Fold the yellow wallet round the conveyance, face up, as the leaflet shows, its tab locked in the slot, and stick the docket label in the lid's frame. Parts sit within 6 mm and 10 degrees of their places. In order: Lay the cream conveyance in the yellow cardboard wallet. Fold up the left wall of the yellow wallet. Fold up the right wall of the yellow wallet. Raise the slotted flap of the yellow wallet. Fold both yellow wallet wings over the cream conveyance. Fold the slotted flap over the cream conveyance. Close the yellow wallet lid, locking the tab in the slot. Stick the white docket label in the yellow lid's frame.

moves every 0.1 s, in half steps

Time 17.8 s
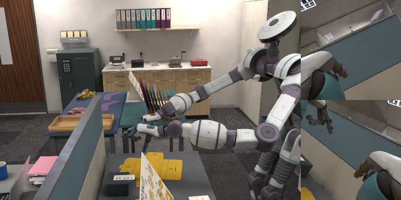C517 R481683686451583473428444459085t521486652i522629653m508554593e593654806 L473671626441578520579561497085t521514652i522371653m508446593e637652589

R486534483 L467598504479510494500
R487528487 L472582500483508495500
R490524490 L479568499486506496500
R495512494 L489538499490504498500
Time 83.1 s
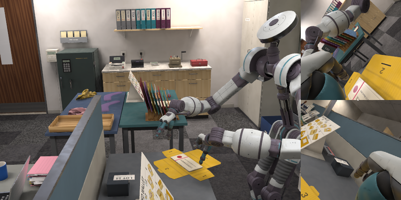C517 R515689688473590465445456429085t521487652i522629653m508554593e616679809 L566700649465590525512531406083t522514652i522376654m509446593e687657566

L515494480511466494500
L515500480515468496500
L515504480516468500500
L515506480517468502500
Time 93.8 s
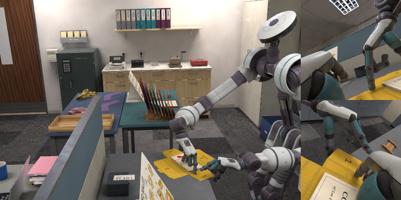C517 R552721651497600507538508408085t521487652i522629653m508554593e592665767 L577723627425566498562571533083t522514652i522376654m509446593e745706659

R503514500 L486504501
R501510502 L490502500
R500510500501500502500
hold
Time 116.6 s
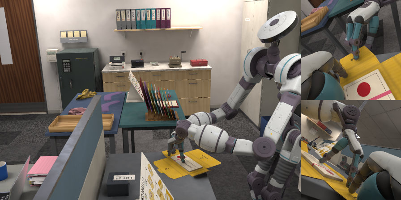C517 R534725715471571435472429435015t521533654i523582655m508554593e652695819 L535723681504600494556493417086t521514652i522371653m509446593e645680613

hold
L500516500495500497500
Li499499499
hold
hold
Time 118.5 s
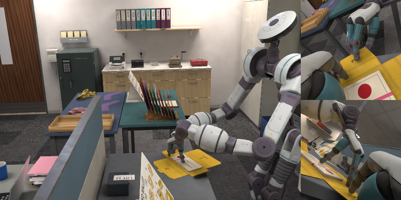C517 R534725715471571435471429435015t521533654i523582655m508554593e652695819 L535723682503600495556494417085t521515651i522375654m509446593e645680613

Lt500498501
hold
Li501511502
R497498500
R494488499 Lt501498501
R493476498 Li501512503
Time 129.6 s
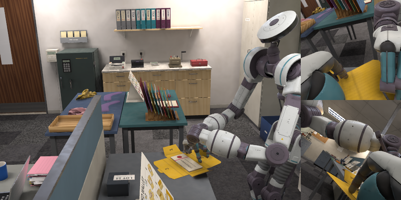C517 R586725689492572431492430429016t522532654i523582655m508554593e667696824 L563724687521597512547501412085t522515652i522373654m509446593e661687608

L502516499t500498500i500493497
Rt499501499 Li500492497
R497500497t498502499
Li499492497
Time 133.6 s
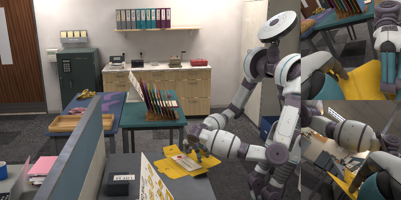C517 R586725689492572431492430429015t521533653i523583655m508554593e667696824 L563724687520597512547501412083t522514651i522377654m509446593e661687608

hold
R497490500e489492509
R496476498
R493464498t499501499
R492460496
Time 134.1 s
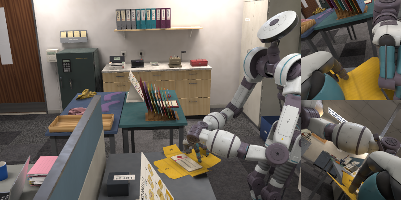C517 R585720689492572431492430429016t521533653i523583655m508554593e665694826 L563724687520597512547501412082t522513651i522377654m509446593e661687608

R486458496
R484456493
R481458492
R480462491
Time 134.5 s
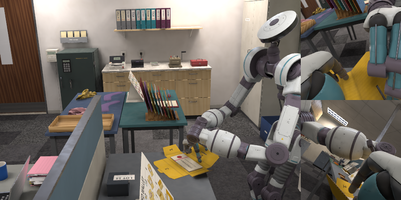C517 R583712688492572431492430429016t521532653i523583655m508554593e660692827 L563724687520597512547501412082t522513651i522377654m509446593e661687608

R478466489t500502500
R477474488
R478480489t500503500
R482486491t500504500
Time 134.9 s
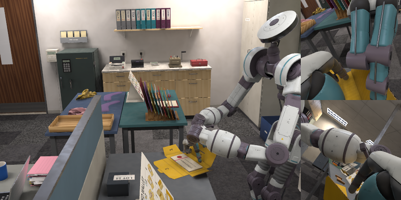C517 R578705685493572431492430428017t521531653i523583655m508554593e654691826 L563724687520597512547501412082t522513651i522377654m509446593e661687608

R489492496
R494498499
Rt499504500
hold
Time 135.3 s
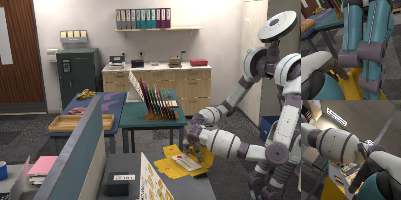C517 R577704685493572431493430429016t522532654i523583655m508554593e653691825 L563724687520597512547501412082t521513651i522377654m509446593e661687608

Rt499504499
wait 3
Rt498502499
hold
hold
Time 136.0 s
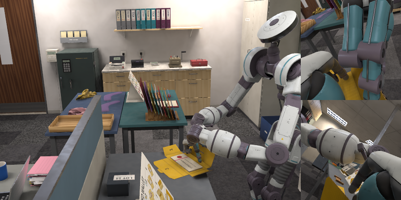C517 R577704685492572431493430429015t521533653i523583655m508554593e653691825 L563724687520597512547501412082t522513651i522377654m509446593e661687608

hold
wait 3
Rt499501500
hold
hold
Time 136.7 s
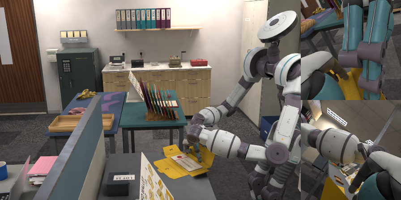C517 R577704685492572431493430429015t521533653i523583655m508554593e653691825 L563724687520597512547501412082t522513651i522377654m509446593e661687608

hold
hold
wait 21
R508494507e500492516
R517488517
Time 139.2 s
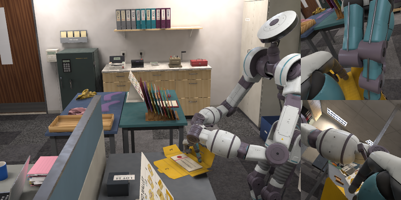C517 R578704685492572431493430429015t521533653i523583655m508554593e653691827 L563724687520597512547501412082t522513651i522377654m509446593e661687608

R521482535 L502514499
R515478550 L500508497
R495482563500504500500t499501499 L498486494
R474490573502508499500 L494464489
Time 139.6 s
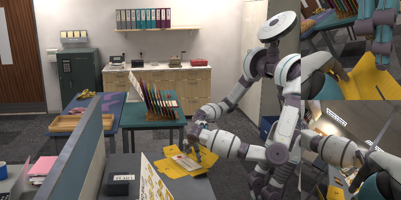C517 R580700695491572431492431428014t521534653i523583655m508554593e657686836 L563723686521597512547501412073t520509652i522385656m509446593e661687608

R453496579502512499500t500499500 L490448482501496504500t501502500i500494499
R439504580503516497500t501498501 L492448471503490507500t502505500i500486497
R432510578503516497500e504478527 L493462454506482513500t502505500i500485497
R428512574503514500500e498482520 L493472441507478518500
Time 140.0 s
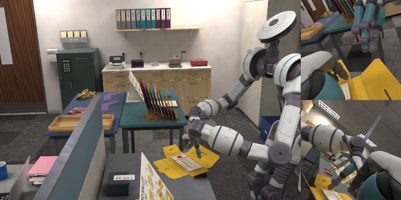C517 R568699713485573434483432429016t521533653i523583655m508554593e660681843 L561712680514598515553506416083t521513652i522374654m509446593e664685603

R420516557503512500500 L494480433508476519500
R410520542503508500500 L494482430509474521500
R402524528 L494482430508472522500
R399528515502502499500 L494484430508472522500
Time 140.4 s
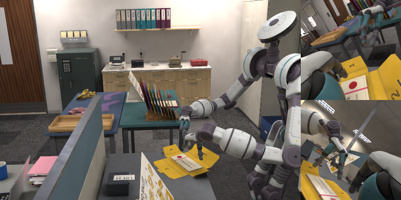C517 R549703723481574435480432429016t521532653i523583655m508554593e654682840 L558707666495597522567520428085t521514652i522371653m509446593e678686596

R408530500503504500500 L496484428508474522500
R419532489504508499500e446506459 L499482429508474522500
R430530477504512499500e453504464 L500480430509472524500
R437528474506512501500 L502482429507472525500e575516506
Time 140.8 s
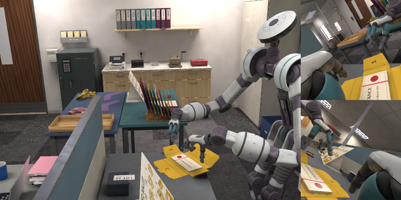C517 R531708721479575437476434429016t521532653i523583655m508554593e642684830 L557702650475593525575535444085t521514652i522371653m509446593e694687592

R452528472506512501500 L503484431506472523500
R462520479504510499500 L503484431508472522500
R480512485 L503490431508472522500
R493506495 L501498432506472521500
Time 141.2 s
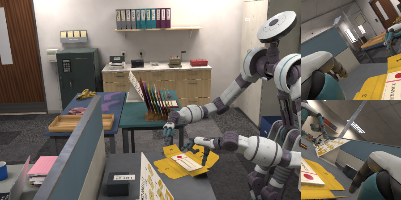C517 R522713717477576440471435429016t521532653i523583655m508554593e637685824 L556698635455586523578551462085t521514652i522371653m509446593e708690595

R500504500501502502500 L501508435505472519500
R500502500 L499518439505472519500e546530550
L497530448504476517500
L497538461502482512500
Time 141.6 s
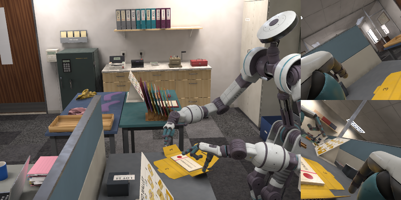C517 R522713717476577440471436429016t521532653i523583655m508554593e637685824 L556701622440578517576562479085t521514652i522371653m509446593e718695602

L498540476501490507500
L498542488
L499526496500498500500
hold
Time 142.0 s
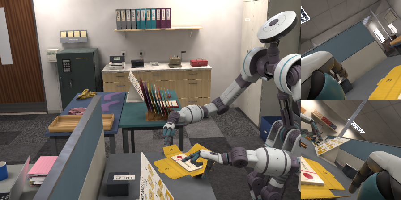C517 R522713717475577441471436429016t521532653i523583655m508554593e637685824 L555708618437577514575564483085t521514652i522371653m509446593e720695604

L501500502
hold
hold
R500500500
R501500502
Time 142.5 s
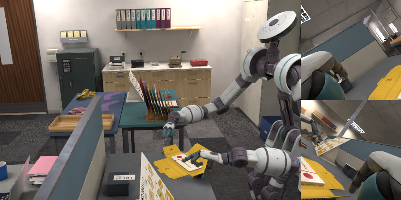C517 R522713717475577441471436429016t521532653i523583655m508554593e637685824 L555708618437577514575564483085t521514652i522371653m509446593e720695604

L498500501
R501500502
hold
hold
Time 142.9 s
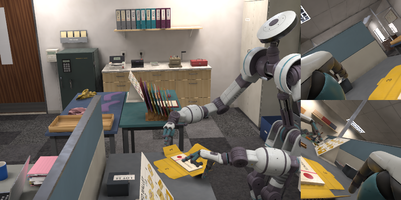C517 R522713717475577441471436429016t521532653i523583655m508554593e637685824 L555708618437577514575564483085t521514652i522371653m509446593e720696604

R506502488 L496504508
R508504475 L491506518500498500500
R513502469500498500500 L487502526
R513494469 L487494529
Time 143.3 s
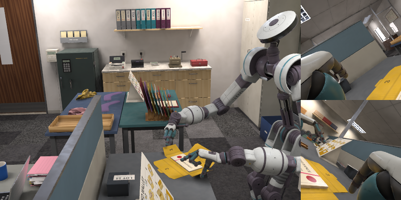C517 R524713712476577440472436429016t521532653i523583655m508554593e637686822 L553708622437577513575564484085t521514652i522371653m509446593e718698608

R513486471 L487484529
R514480473 L486478527
R514474476500498500500 L486476527499504498500
R514476479500494500500 L486476527499508496500
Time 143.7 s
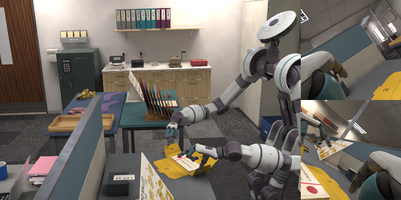C517 R527709706477577440472436428016t521532654i523583655m508554593e636686823 L550704628438577514575563482085t521514652i522371653m509446593e714701613

R512478477500492503500t500501500 L484480528498510494500e467496491
R515482475500490503500 L482484532497514493500t501500500e463492483
R517484476501486502500 L484488534497518490500e459484469
R517486476503486503500 L484488534497520490500e456478461
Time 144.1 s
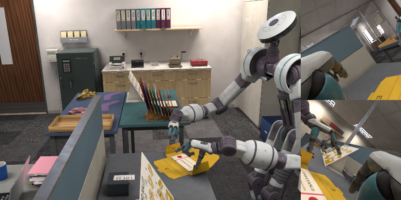C517 R531705701480577439480436426016t521532654i523583655m508554593e634685821 L547701635445581518576558472086t521515651i522371653m509446593e706699609

R515488475501484504500t501502499 L482494535497522490500e453476461
R515492477500484503500 L484496534497522487500
R513494481501486502500 L486498530498520488500t501498501
R510496484501488502500 L489498524498516491500
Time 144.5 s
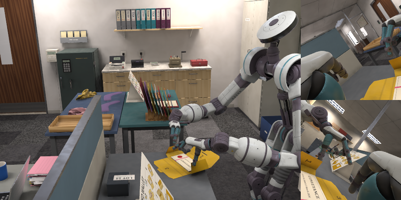C517 R534703697484577438489436424015t521533653i523583655m508554593e631685819 L544700643454586524575551459086t521515651i522371653m509446593e696694602

R507496489501492502500 L494500515498510494500
hold
Rt501501500
hold
R500500503 L502500499
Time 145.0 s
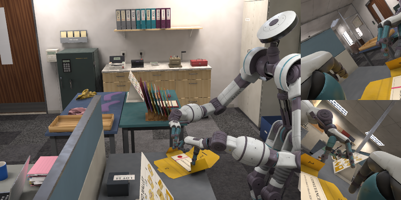C517 R534703696485577438492437423015t521533653i523583655m508554593e629684818 L544700644457587524575549456085t521514652i522371653m509446593e693692600

R493502513 L507504489
R487506526500502497500e499492514 L511508478501500502500
R480508529505510496500 L516514472503500503500
R472512526508516494500t501500501 L519516469505498506500
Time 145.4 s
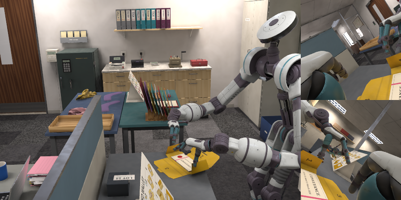C517 R532704700485578439488438423015t522534653i523583655m508554593e629683820 L546702640456586525575551457085t522513652i522371653m509446593e696692598

R467514519511522491500 L517516471506498508500
R463518515512526490500 L516520472505498509500
R464522509512528493500 L512520477503500507500
R466526502511530494500t499500500 L510524484503500503500
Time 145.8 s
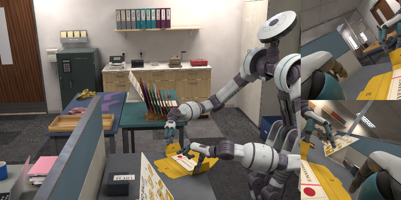C517 R524708704481584449470446421015t522533654i523583655m508554593e627679823 L549706634451583528572556459085t522513652i522371653m509446593e704691597

R469530497509530495500 L506524488501500502500
R472530494509528498500 L504526492t500501500
R481530492506522501500 L502524496
R491526489503512500500e506512485 L500520503
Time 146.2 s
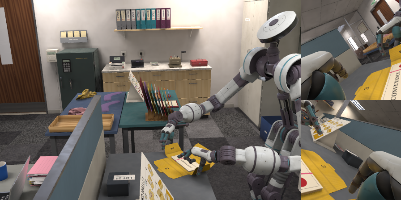C517 R518715703475587458454451426015t521533654i523583655m508554593e626680821 L550711632450582528572557460085t522514652i522371653m509446593e705692597

R497522490501506502500e502508490 L498514504
R498516494e502504493 L498510504
R500512497 L498508501
hold
